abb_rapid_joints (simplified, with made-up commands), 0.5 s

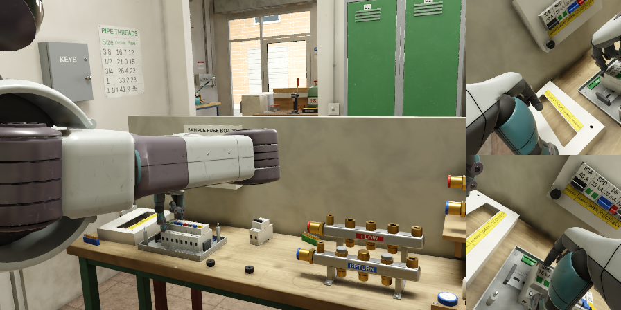R joints 103 4 -98 89 46 -75 85, 702 267 961, 0 1 -100, 99 16 0, 39, tips 21 19 153, 21 102 155, 9 55 83. L joints 126 83 -117 113 63 -49 42, 653 474 1019, 0 0 -100, -100 -1 0, 47, tips 21 -11 154, 21 -104 155, 8 -54 93. Torso joints 503. Base. Camera -168 -745 1421, 75 64 -19, 64 -77 -5
T_ROB_R: MoveAbsJ [103.1,3.9,-97.7,89.0,46.0,-74.9,84.7], v10, fine, tool0;
T_ROB_R: g_MoveTo 39.0;
T_ROB_R: Set_thumb [21.0,19.4,153.0];
T_ROB_R: Set_index [21.1,102.4,154.7];
T_ROB_R: Set_middle [8.6,55.1,83.4];
T_ROB_L: MoveAbsJ [126.5,82.6,-117.0,113.3,63.3,-49.2,41.9], v10, fine, tool0;
T_ROB_L: g_MoveTo 47.1;
T_ROB_L: Set_thumb [21.1,-11.4,153.6];
T_ROB_L: Set_index [21.4,-103.6,154.6];
T_ROB_L: Set_middle [8.4,-54.3,92.6];
Set_torso [503.1];
Set_base [0.0,0.0,0.0];

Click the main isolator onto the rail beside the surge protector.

T_ROB_R: MoveAbsJ [102.9,3.8,-97.8,88.9,45.9,-74.9,84.8], v10, fine, tool0;
T_ROB_R: g_MoveTo 48.3;
T_ROB_R: Set_thumb [21.8,11.5,153.0];
T_ROB_R: Set_index [21.3,105.1,154.7];
T_ROB_R: Set_middle [8.6,54.3,92.3];
T_ROB_L: Set_thumb [21.1,-11.5,153.6];
T_ROB_L: Set_index [21.4,-103.8,154.6];
T_ROB_L: Set_middle [8.4,-54.8,93.0];
